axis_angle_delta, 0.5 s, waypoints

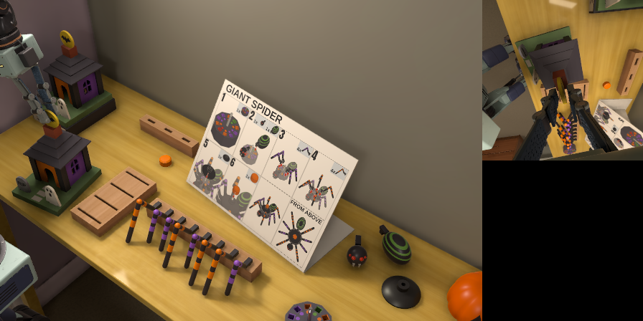R 401 147 224, 3 -33 -94, 100 9 0, 20. Base. Camera -306 -869 1131, 61 40 -68, 55 -84 0

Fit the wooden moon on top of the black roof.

position: 0.0 0.0 1.3
base: 0.0 0.0 0.0
